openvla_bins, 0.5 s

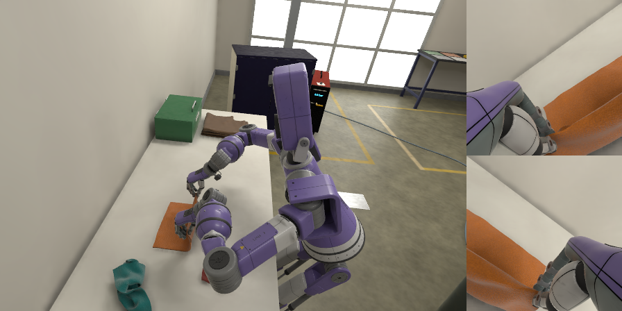R -176 176 1352, -9 83 55, -99 -10 0, 0, tips 16 35 125, 22 51 126, 9 51 126, -13 47 122. L -187 301 1157, -9 83 55, 99 10 0, 0, tips 16 -34 125, 22 -49 125, 8 -50 126, -13 -47 121. Base. Camera 991, 9 -83 -54

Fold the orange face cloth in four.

108 140 138 128 128 128 0 128 128 128 128 128 128 128 128 128 128 128 128 107 140 138 128 128 127 0 128 128 128 128 128 128 128 128 128 128 128 128 128 128 128
